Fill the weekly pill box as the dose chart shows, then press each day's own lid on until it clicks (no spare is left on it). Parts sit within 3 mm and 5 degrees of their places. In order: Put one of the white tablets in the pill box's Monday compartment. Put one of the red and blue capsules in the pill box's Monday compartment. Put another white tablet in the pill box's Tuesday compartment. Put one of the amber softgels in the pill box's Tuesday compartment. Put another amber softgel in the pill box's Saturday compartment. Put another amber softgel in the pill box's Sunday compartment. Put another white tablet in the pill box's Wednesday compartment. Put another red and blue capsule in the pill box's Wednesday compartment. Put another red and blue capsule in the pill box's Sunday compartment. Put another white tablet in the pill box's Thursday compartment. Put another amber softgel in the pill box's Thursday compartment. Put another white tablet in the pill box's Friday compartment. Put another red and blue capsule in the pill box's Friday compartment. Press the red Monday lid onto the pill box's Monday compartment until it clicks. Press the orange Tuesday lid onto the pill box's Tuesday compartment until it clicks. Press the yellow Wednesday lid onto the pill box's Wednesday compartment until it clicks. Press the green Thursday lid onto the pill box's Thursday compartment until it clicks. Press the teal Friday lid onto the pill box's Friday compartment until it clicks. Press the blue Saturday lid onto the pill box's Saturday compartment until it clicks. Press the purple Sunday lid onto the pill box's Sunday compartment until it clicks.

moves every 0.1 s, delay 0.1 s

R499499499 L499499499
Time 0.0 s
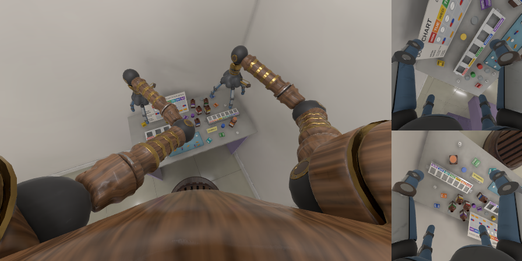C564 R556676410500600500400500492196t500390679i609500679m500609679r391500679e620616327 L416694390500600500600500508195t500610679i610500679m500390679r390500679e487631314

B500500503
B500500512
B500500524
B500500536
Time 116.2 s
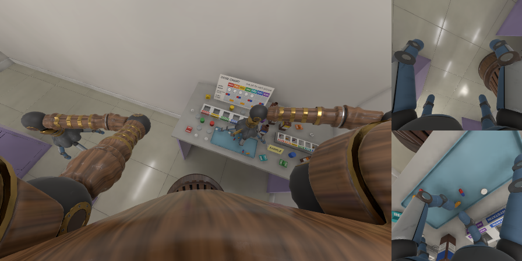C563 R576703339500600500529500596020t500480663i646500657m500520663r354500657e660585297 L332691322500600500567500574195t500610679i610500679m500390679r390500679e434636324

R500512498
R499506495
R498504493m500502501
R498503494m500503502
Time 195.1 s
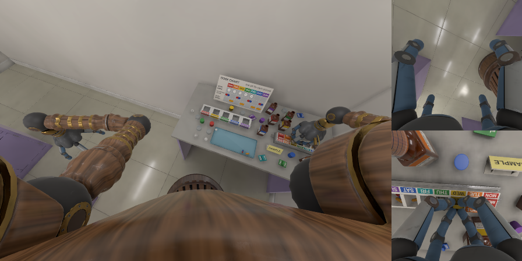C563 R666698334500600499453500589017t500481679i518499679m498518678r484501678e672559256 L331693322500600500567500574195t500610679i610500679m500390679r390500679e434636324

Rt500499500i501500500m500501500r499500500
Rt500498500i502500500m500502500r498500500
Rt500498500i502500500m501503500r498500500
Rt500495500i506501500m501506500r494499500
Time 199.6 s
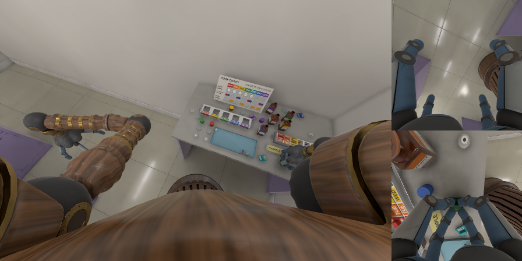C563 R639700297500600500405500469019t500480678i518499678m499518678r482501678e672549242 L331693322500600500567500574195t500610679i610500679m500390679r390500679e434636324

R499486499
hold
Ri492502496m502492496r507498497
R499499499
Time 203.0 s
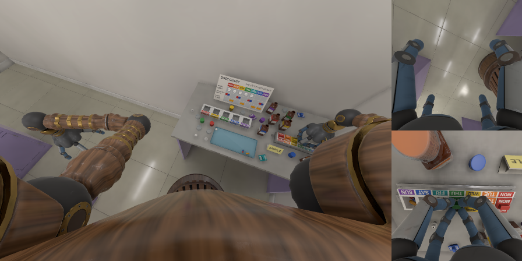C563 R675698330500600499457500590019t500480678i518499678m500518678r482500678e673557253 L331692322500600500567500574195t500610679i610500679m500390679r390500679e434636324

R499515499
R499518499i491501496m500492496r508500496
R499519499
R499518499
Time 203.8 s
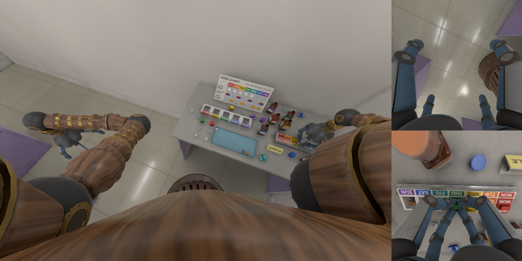C563 R675698331500600499457501590018t500480678i518499678m499518677r482501677e673558254 L332692322500600500567500574195t500610679i610500679m500390679r390500679e434636325

R499494499
Re500496501
hold
hold
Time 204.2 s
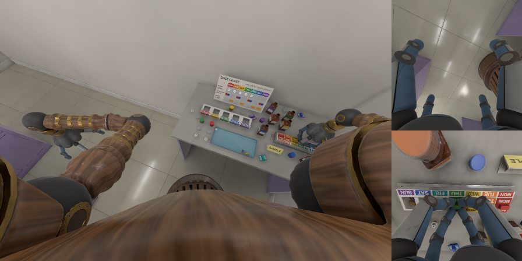C563 R675698330500600499457500590019t500480678i518499678m499518678r482501677e672557253 L331692322500600500567500574195t500610679i610500679m500390679r390500679e434636324

hold
hold
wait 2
R499501499
R499503499t500504498i493501497m501493497r506499497
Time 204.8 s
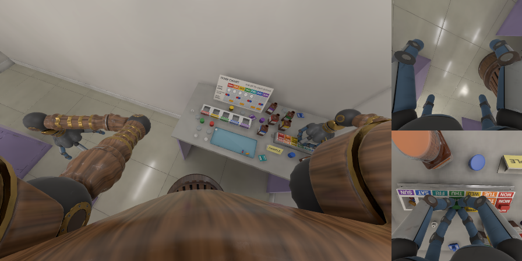C563 R675698330500600499457500590019t500480678i518499678m499518678r482501677e672557253 L331692322500600500567500574195t500610679i610500679m500390679r390500679e434636324

Rt500501499i498500499m500498499r502500499
Rt500499500i501500500m500501500r499500500
Rt500499500i501500500m500501500r499500500
Rt500498500i502500500m500502500r498500500
Rt500498500i503500500m500503500r498500500
Rt500498500r498500500
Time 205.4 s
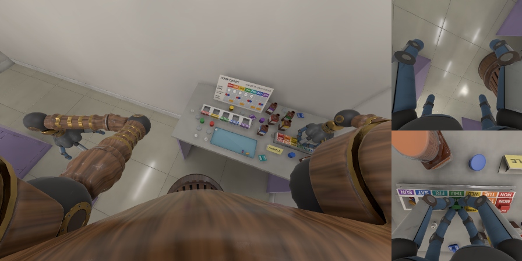C563 R675699330500600499457500590023t500478678i520499678m499521678r480501678e673558253 L331693322500600500567500574195t500610679i610500679m500390679r390500679e434636324

hold
R499498499t500497500i502500500r498500500
R496492497500502500500m500501500
R490485495500505500500t500499500i503501500m501502500r498499500
R476483490500511499500r497499501e499482497
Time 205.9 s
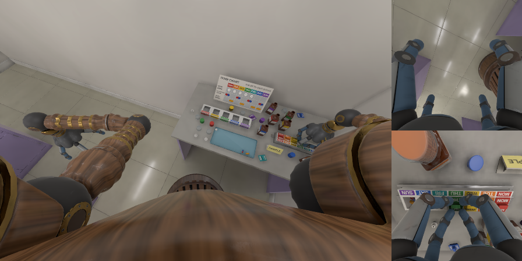C563 R674697330500600499459500591028t500475678i523499678m499523678r478501678e672557252 L331692322500600500567500574195t500610679i610500679m500390679r390500679e434636324

R462485485500517499500t500500501i502501501m501502501e499482494
R454487482500521500500m501502501e499488492
R453489481500523501500e499493491
R451492480500523501500r499499500
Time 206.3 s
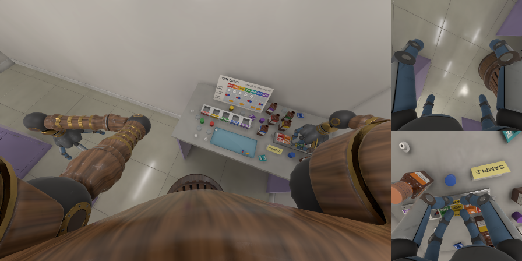C563 R657691324501600500485500599031t500475679i525500679m500525679r475501678e672550249 L331693322500600500567500574195t500610679i610500679m500390679r390500679e434636324

R451493480500523500500
R451494481500524500500
R451495481500524501500
R451497481500524501500e500518495
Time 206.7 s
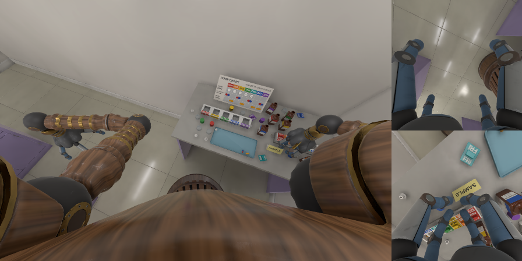C563 R636688315501600500520500598031t500475679i525500679m500525679r475500678e672551243 L331692322500600500567500574195t500610679i610500679m500390679r390500679e434636324

R451498481500523500500e501510507
R453500481499522500500e502512510
R458502483499520501500e501512515
R471506488500514501500e501512512
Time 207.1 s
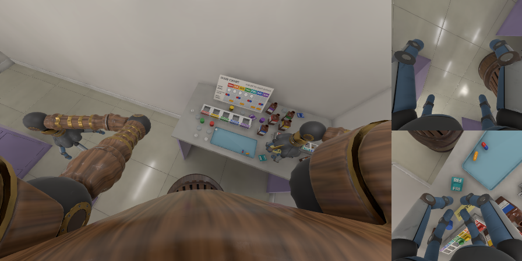C563 R616688308501600500552500585031t500475679i525500679m500525679r475500678e673558243 L331693322500600500567500574195t500610679i610500679m500390679r390500679e434636324

R484508493500507500500
R493506496500503500500
hold
hold
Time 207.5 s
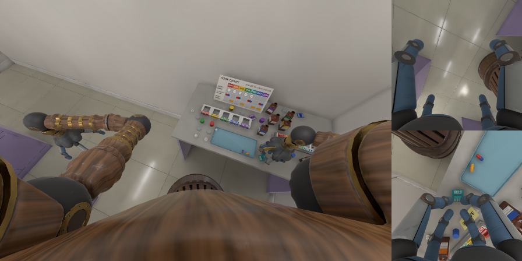C563 R609691305500600500561500579031t500475679i525500679m500525679r475500678e673563245 L331693322500600500567500574195t500610679i610500679m500390679r390500679e434636324

hold
hold
R499508501
R499517501500499500500
R499523501500498500500
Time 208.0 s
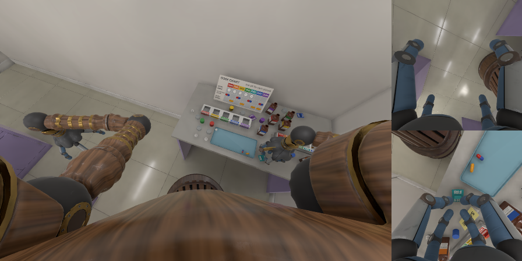C563 R610692305500600500561500580031t500475679i525500679m500525679r475500678e673565246 L332693322500600500567500574195t500610679i610500679m500390679r390500679e434636324

R499524500
R499520500
R499513499t500503500i497500500m500497500r502500500e499510506
R499506499t500505500i495500500m500495500r504500500e500504504
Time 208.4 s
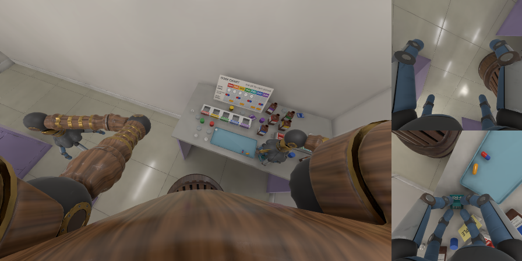C563 R609702306500600499559500581031t500475679i525500679m500525679r475500678e672573247 L331693322500600500567500574195t500610679i610500679m500390679r390500679e434636324

Rt500505500i495500500m500495500
R500501499t500505500i495500500m500495500r504500500
R500502499t500500499i495500500m500495500r505500500
Rt500499500i500501500m501500500
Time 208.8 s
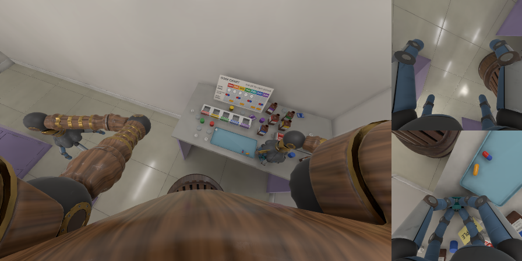C563 R609704306500600500559500581021t500480679i520500679m500520679r478500679e672574248 L332693322500600500567500574195t500610679i610500679m500390679r390500679e434636324

Rt500504498i496500498m501496498r503500498
Rt500507497i492501495m500492495r507500495
Rt500508496i489500494m500489494r510500494
R500497499t500507497
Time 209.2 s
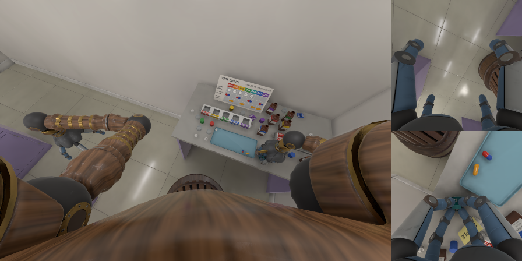C563 R609704306500600500559500581019t500481678i519500679m500519679r480500678e672574248 L332693322500600500567500574195t500610679i610500679m500390679r390500679e434636324

R500492498i490501495
R500485499
R499480499
R499482499
